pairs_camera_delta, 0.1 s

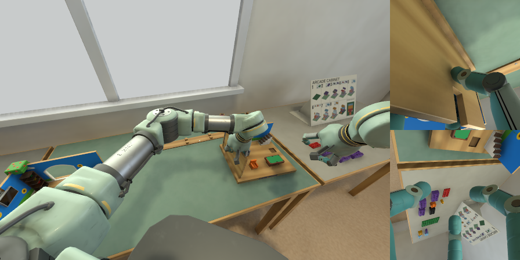R 437 57 503, 22 28 93, -3 -96 29, 49, tips 0 -41 146, 25 15 147, -24 14 147. L 175 96 659, -3 48 87, -97 18 -13, 22, tips 0 2 145, 21 -17 149, -22 -18 149. Base. Camera 590, 0 -78 -63

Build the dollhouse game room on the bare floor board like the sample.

R: grip=-1 thumb thumb_x=+0 thumb_y=+0 thumb_z=+0 index index_x=+0 index_y=+0 index_z=+0 middle middle_x=+0 middle_y=+0 middle_z=+0 | L: position x=+0 y=+10 z=+8 rotation rx=-0.1 ry=-0.1 rz=+0.1 grip=-3 thumb thumb_x=+0 thumb_y=-14 thumb_z=-9 index index_x=-2 index_y=+9 index_z=-2 middle middle_x=+3 middle_y=+10 middle_z=-2 | base forward=+0 left=+0 turn_left=+0.0
